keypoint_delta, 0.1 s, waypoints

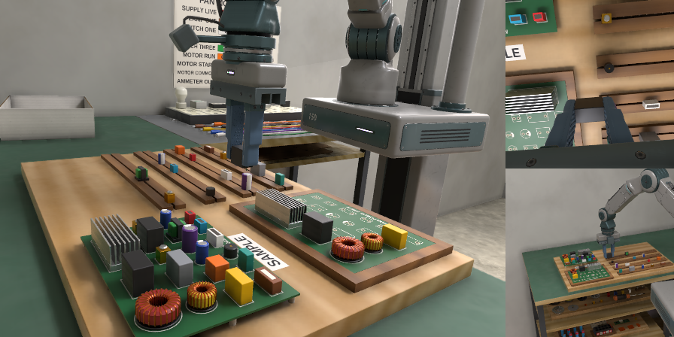R -7 123 521, 0 100 1, -56 -1 83, 29. Camera 216, 2 26 96, 100 -6 0

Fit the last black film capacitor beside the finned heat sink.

R530500482484499522517500475
